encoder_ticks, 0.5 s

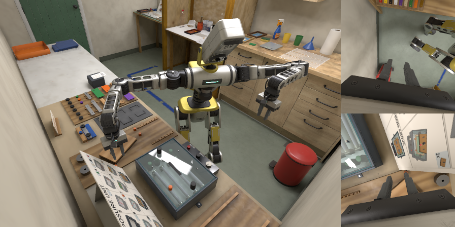R joints 81 89 -79 83 -86 84 -27, 392 -554 120, 15 6 -99, 37 -93 -1, 32. L joints 122 64 -105 129 -70 92 -5, 323 232 202, 0 -1 -100, -93 -37 0, 32. Torso joints 383. Base. Camera 1034 -423 888, -76 15 -64, 18 98 1
2969,3056,1150,2993,1069,3004,1739,32,3437,2778,858,3514,1249,3100,1992,32,383,0,0,2048

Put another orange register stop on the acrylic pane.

2908,3068,1111,2934,1112,2908,1581,32,3437,2778,858,3515,1249,3100,1992,32,383,0,0,2048
